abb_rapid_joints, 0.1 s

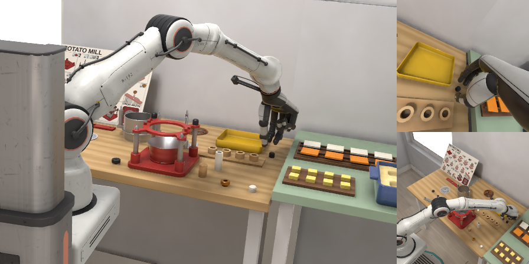R joints 37 52 59 1 39 -27, 745 -463 66, -1 1 -100, 89 -46 -2, 34, tips 22 39 177, 34 94 178, 9 94 178, -14 57 94, -30 56 85. Torso joints 486. Base. Camera -944 -441 596, 95 13 -30, 16 -98 8
MoveAbsJ [37.1,52.0,59.2,0.9,38.9,-26.6], vmax, fine, tool0;
g_MoveTo 33.6;
Set_thumb [21.7,39.3,176.5];
Set_index [33.7,93.9,177.9];
Set_middle [8.9,94.5,178.3];
Set_ring [-14.0,57.4,94.2];
Set_little [-30.1,55.8,84.9];
Set_torso [485.7];
Set_base [0.0,0.0,0.0];

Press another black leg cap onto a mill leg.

MoveAbsJ [37.1,54.9,56.7,-0.9,37.1,-22.9], vmax, fine, tool0;
g_MoveTo 33.5;
Set_thumb [21.7,39.1,176.5];
Set_index [33.6,93.2,177.9];
Set_little [-29.7,55.9,85.0];
